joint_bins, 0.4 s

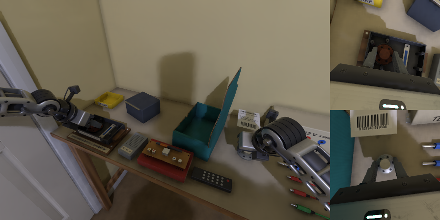R joints 47 18 -51 92 -152 85 38, 555 -66 25, 51 10 -86, 21 -98 0, 42. L joints 24 101 -53 107 -103 26 23, 412 503 38, 57 2 -82, 4 -100 0, 42. Torso joints 336. Base. Head 26 36. Camera 119 38 445, 73 36 -59, 44 -90 0

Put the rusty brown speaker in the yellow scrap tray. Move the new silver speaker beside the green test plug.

128 128 128 128 128 128 128 0 128 128 128 128 128 128 128 0 128 128 128 128 128 128
